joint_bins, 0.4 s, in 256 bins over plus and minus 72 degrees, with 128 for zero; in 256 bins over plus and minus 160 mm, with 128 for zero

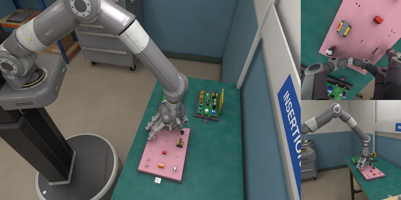R joints 7 54 -9 88 -3 48 138, 642 -143 39, -4 -1 -100, -98 -17 5, 11, tips 0 -20 157, 30 108 170, 0 14 159, -30 105 172. Torso joints 814. Camera 539 -675 811, 2 69 -73, 100 -8 -4

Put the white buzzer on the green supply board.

128 128 128 128 128 128 128 0 128 128 128 128 122 131 128 128 128 128 128 128 128
